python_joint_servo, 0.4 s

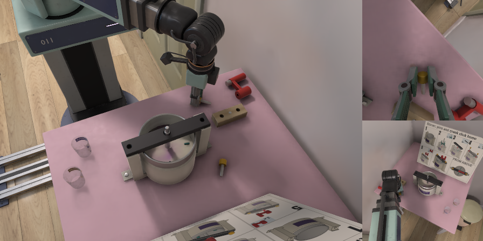R joints -33 88 18 16 0 -88 167, 464 270 841, 0 0 -100, -72 70 0, 17. Torso joints 594. Camera 892 12 1479, -49 24 -84, 41 91 3
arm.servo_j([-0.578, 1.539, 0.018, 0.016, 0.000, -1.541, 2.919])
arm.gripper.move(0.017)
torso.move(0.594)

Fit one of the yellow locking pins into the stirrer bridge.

arm.servo_j([-0.583, 1.579, 0.017, 0.016, -0.011, -1.576, 2.915])
arm.gripper.move(0.000)
